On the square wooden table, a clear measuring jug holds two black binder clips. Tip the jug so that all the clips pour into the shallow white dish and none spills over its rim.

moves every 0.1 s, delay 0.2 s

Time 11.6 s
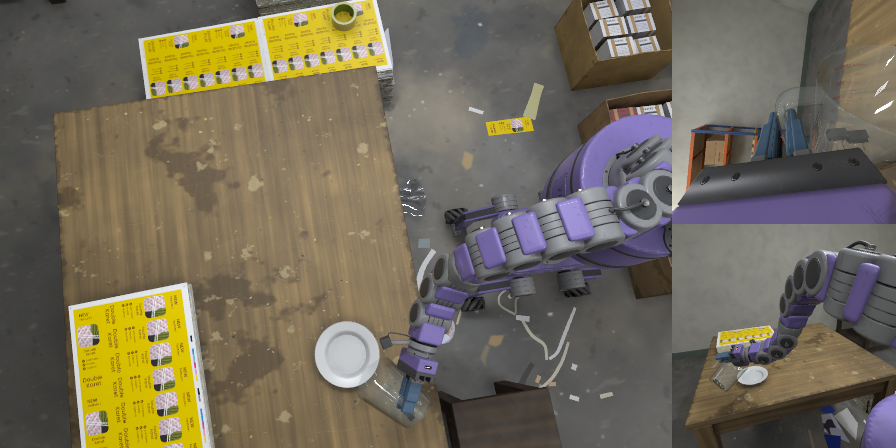C577 R539837217473519406467590528012e577773299

R500498504
hold
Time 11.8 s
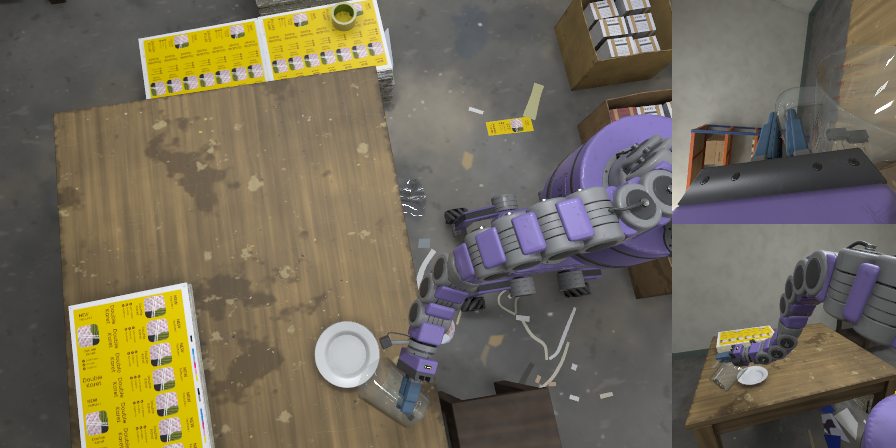C577 R538837217473519406467590528012e576773299

hold
hold
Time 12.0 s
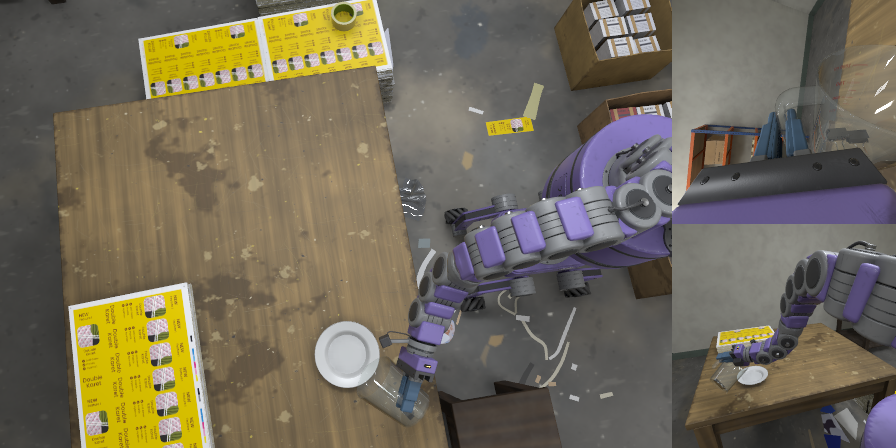C577 R538837218473519406467590528012e576773300

R497500505497500497500
R493502509494500494500
R487506515491500491500
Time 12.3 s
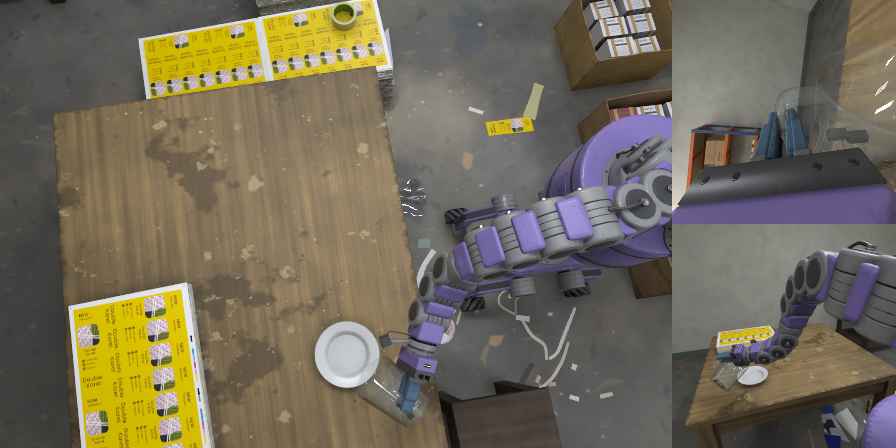C577 R538837218473519406468590528012e576774300

R484509518490500488500
R482509519489501488500
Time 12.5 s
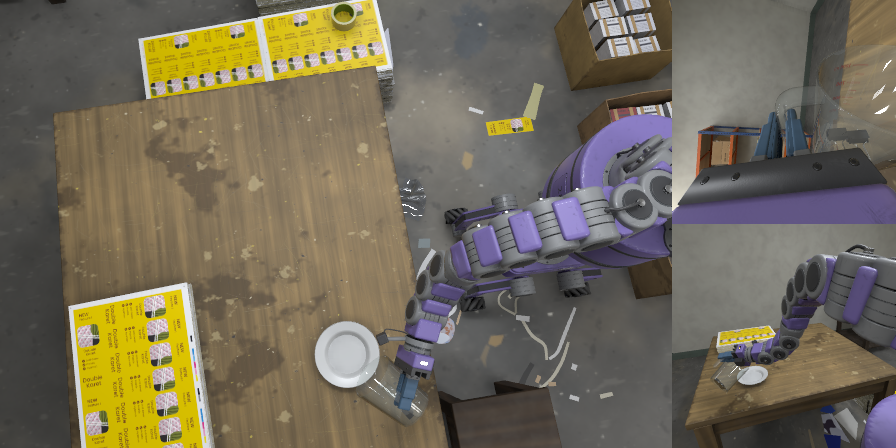C577 R536838220474515405473594522012e574779302

R483508518490501489500
R487506515492501491500
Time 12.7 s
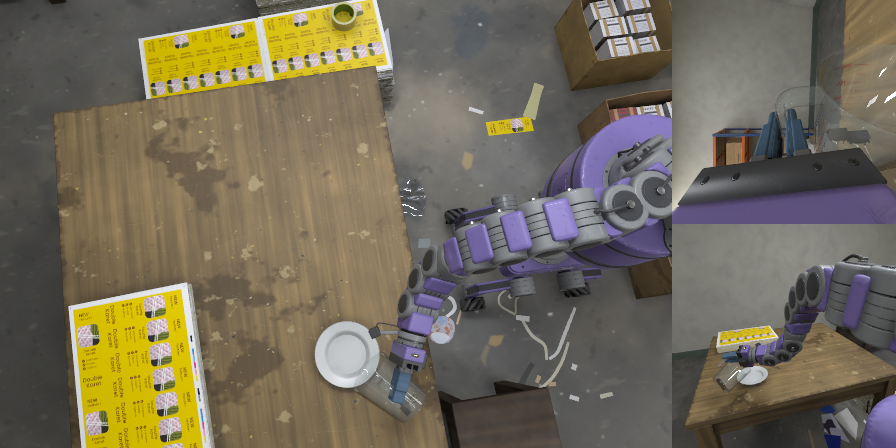C577 R532841223476510404482597515012e571785305

R489502511494500493500
R494502508496500494500
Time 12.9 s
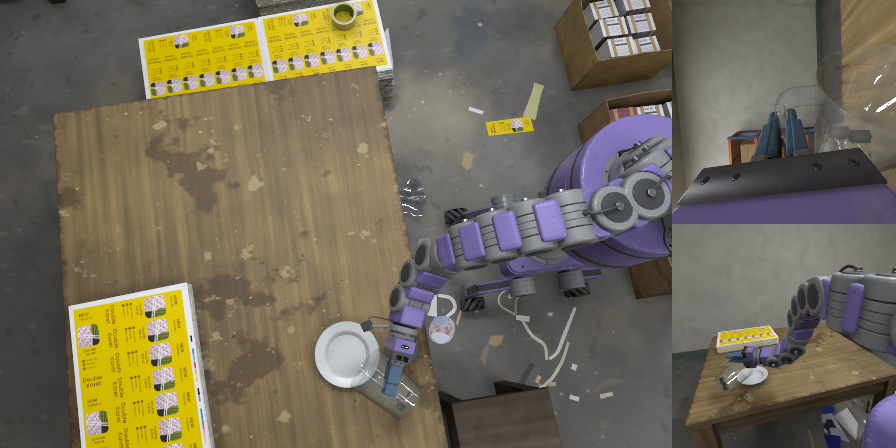C577 R528843227476505403490599508012e570790307

R496501506497500496500
R497498504497500497500
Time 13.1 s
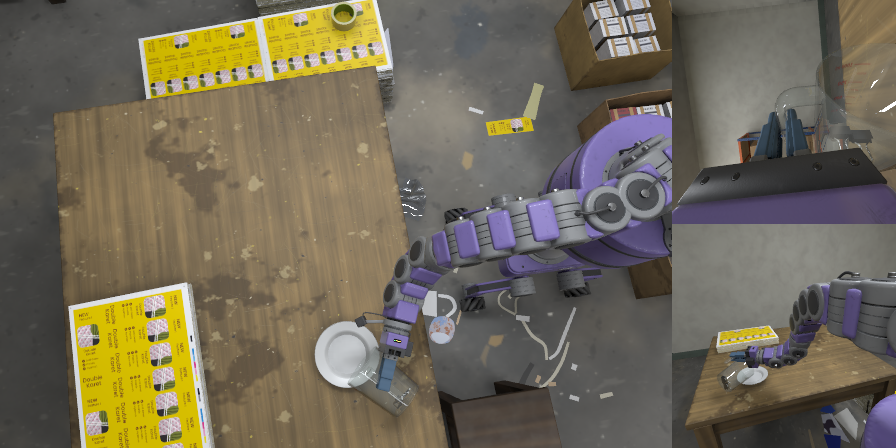C577 R526844229476503403495600504012e569793309

R497498503497500497500
R497499504
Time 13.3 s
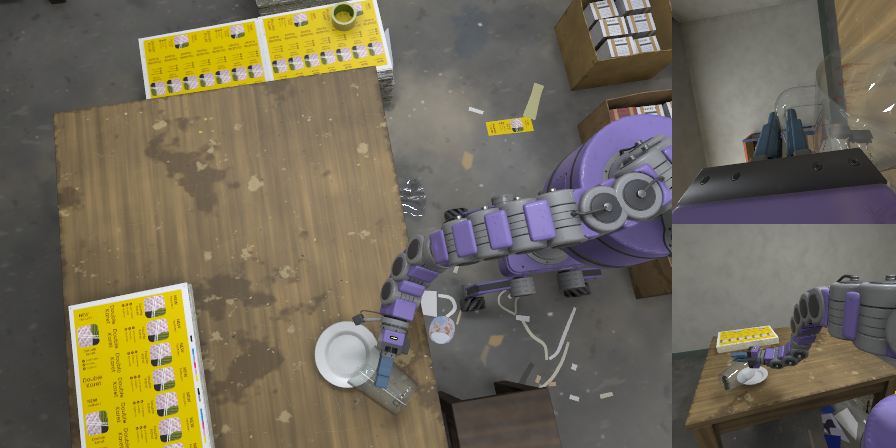C577 R525845230476502403498600502012e568794309

R498499504498501498500
R499499504498501498500
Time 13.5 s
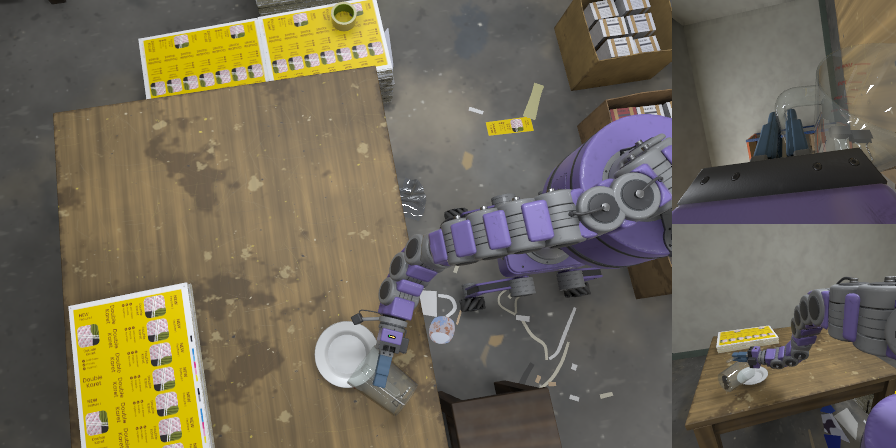C577 R524845230476500403500600500012e568796309

R499499503498500498500
R498499503
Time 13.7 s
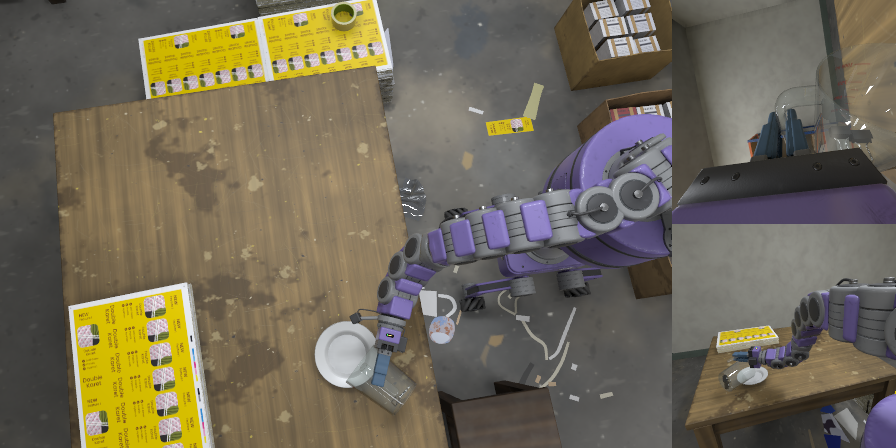C577 R524845231475499403501600499012e568796310

R499499504499500498500
R499498504
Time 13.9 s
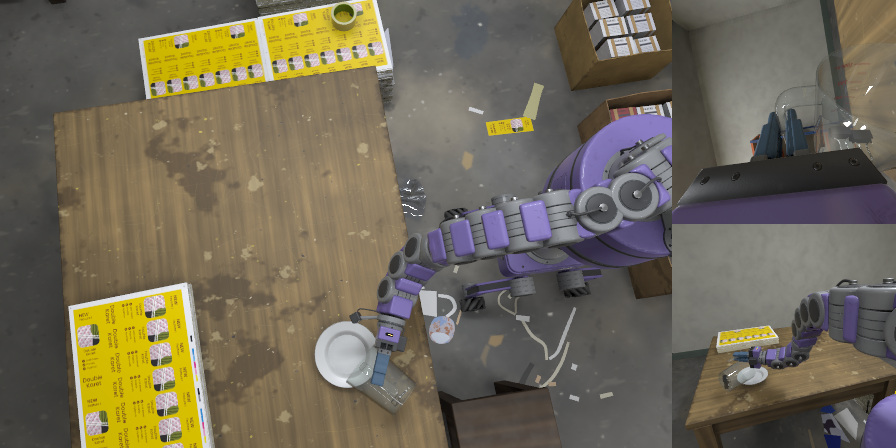C577 R523845231476499403502600498012e568797310

R499498503499500499500
R499498502499500499500
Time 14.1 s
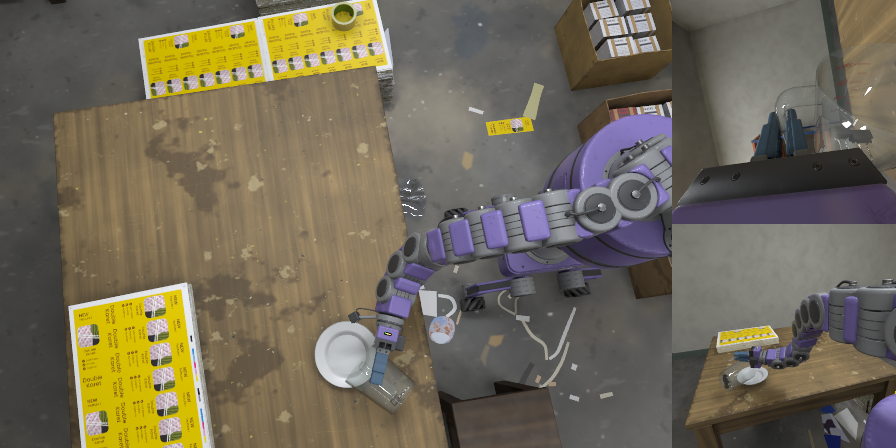C577 R523845232476498403504600497012e568797311

R500498502499500499500
R500498502499500499500
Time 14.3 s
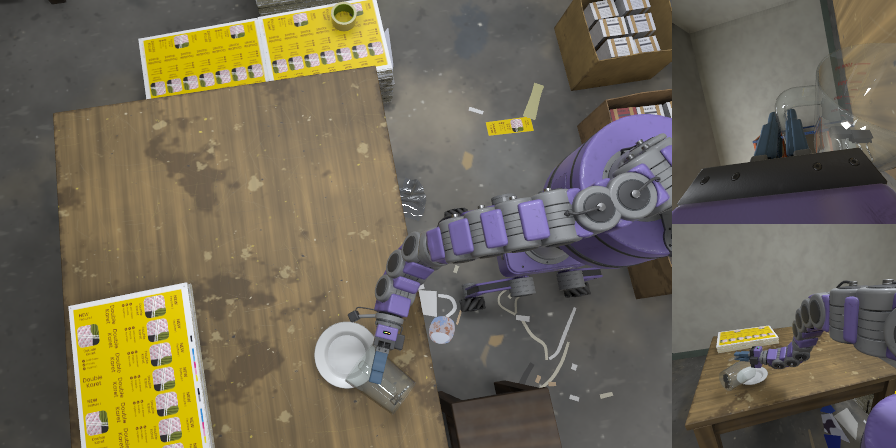C577 R522845232476498403504600497012e567798311

R499498502499500499500
R499498502499500499500
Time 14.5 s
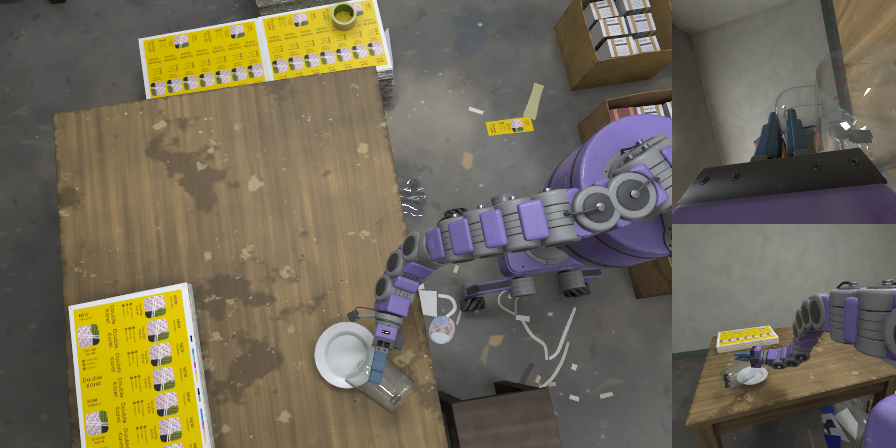C577 R522845232476498403505600497012e567798311

R500498502499500499500
R500498502499500499500
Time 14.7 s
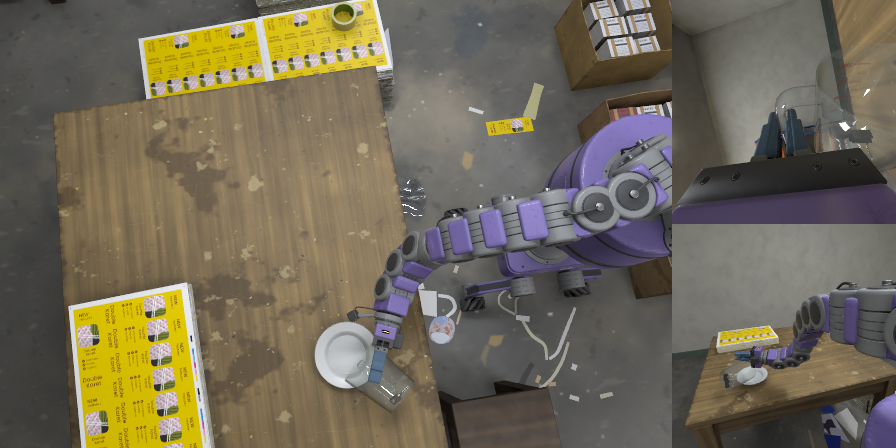C577 R521845232476497403506600496012e567799311

R500497502499500499500
R499497502499500499500
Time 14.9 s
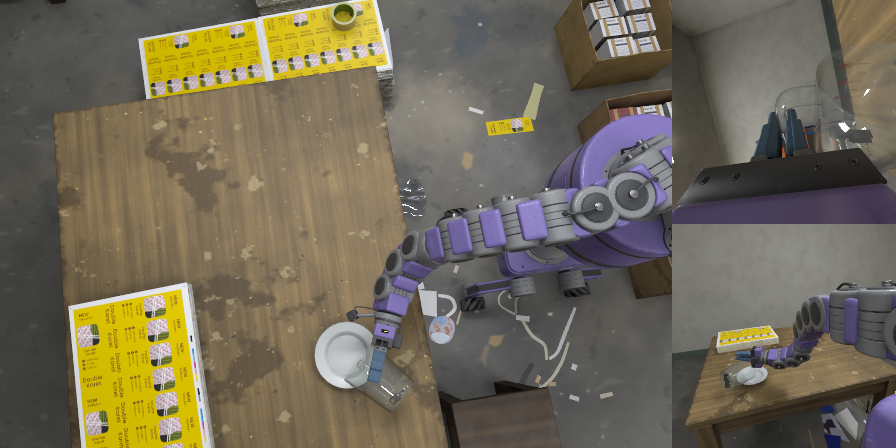C577 R521845232475497403506600495012e567799311

R499497502499500499500
R500497502499500499500
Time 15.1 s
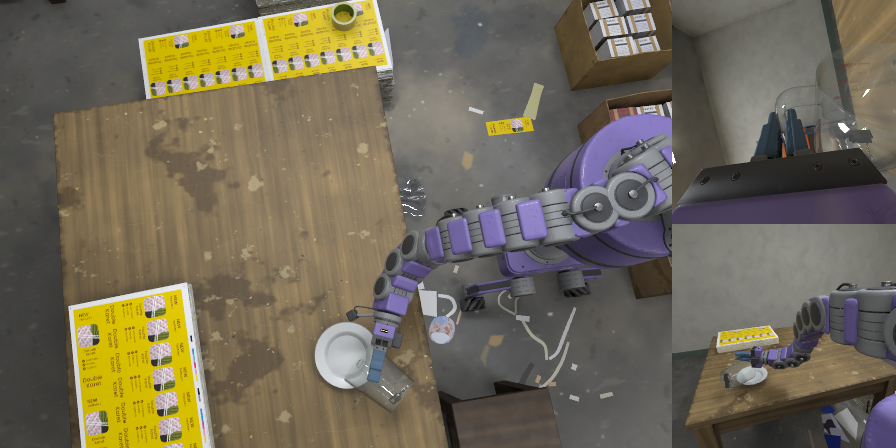C577 R521845233475497403507600495012e567799311

R500497502499500499500
R499497502499500499500
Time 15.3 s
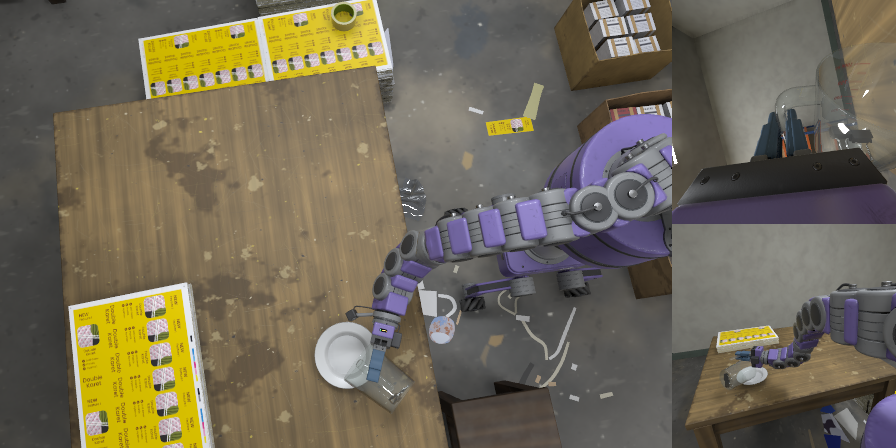C577 R521845233475497403508600494012e567799312

R499497502498500499500
R500497502
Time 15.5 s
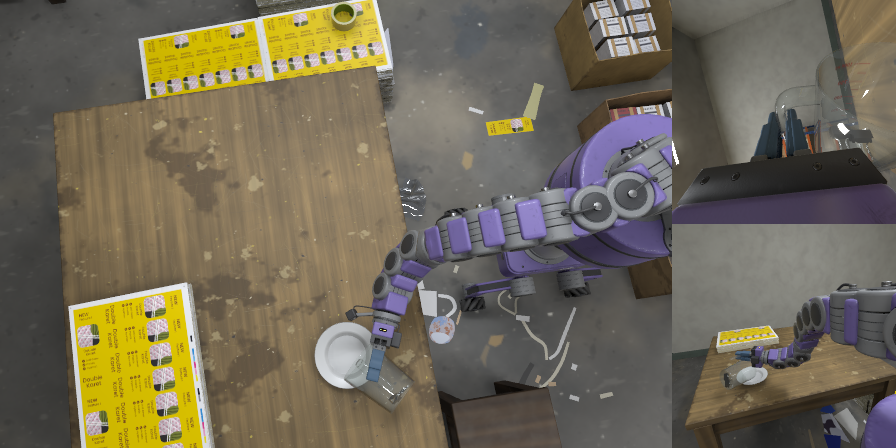C577 R520845233475496403509599494012e567800312

R500497503499500499500
hold
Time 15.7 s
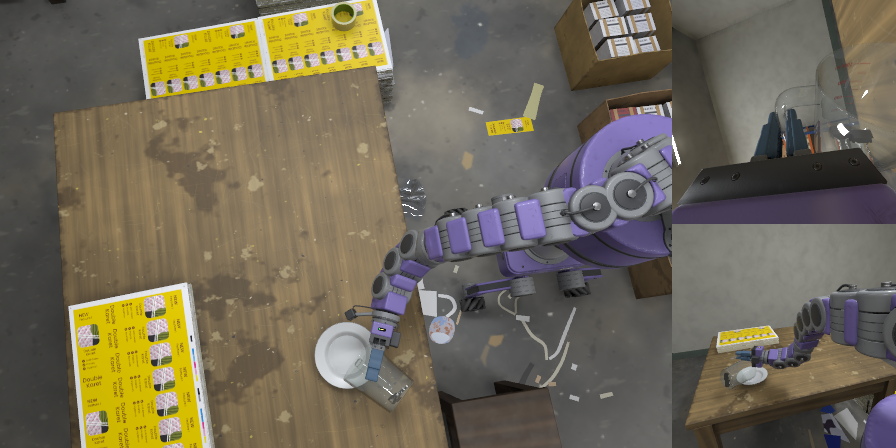C577 R520845233476495403510599493012e567800312

R499497502499500499500
hold
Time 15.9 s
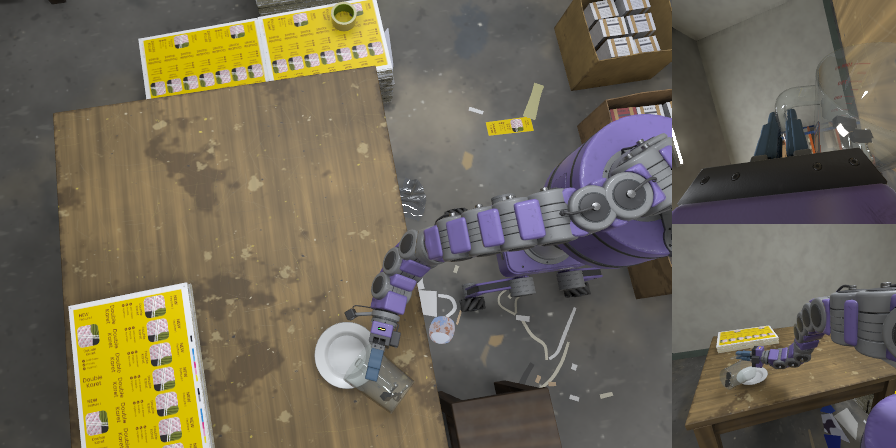C577 R520845234475495403510599493012e567800312

R500498502499500499500
R500497503
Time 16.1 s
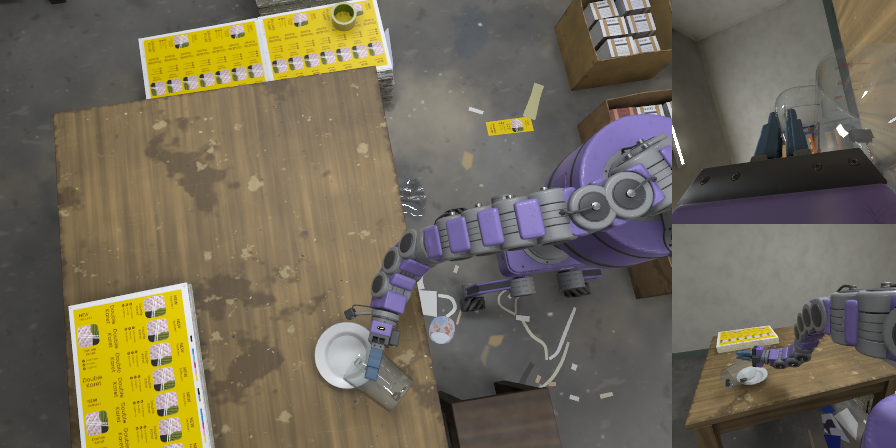C577 R519845234475495403511599492012e567801312

R499497503499500499500
hold
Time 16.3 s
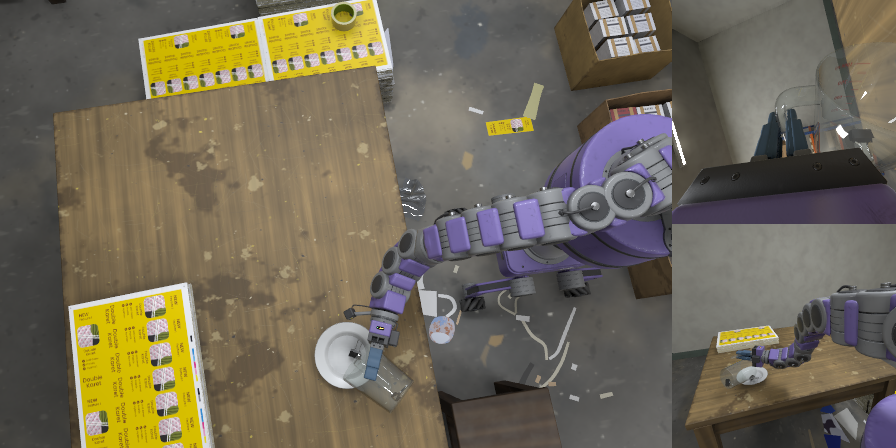C577 R519845234475495403511599492012e566801313

R500498502499500499500
hold
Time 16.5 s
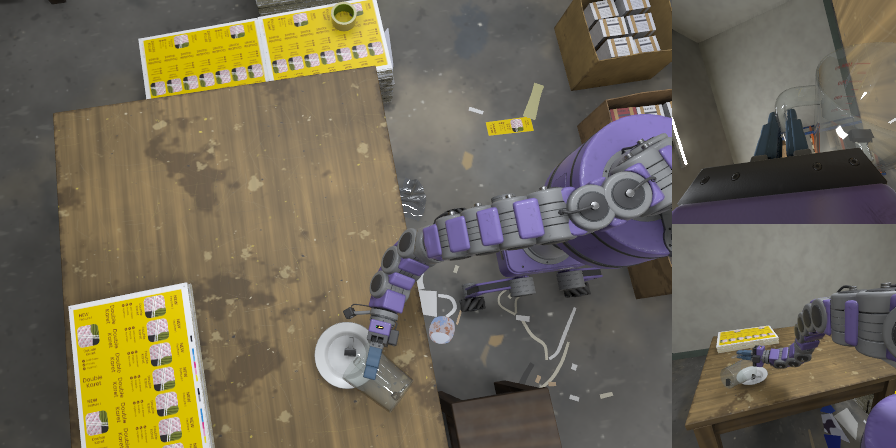C577 R519845234475494403512599491012e566801313

R500498502499500499500
R500497502498500499500
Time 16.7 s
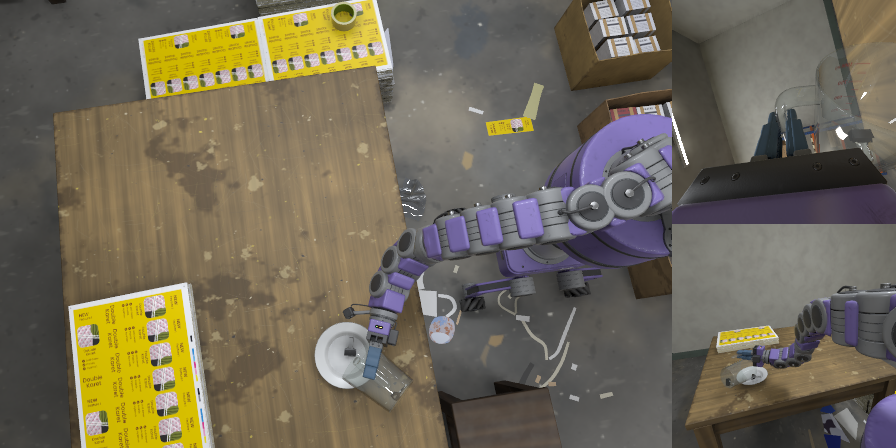C577 R519845234475494403513599491012e566801313

R499497502
R499498502499500499500
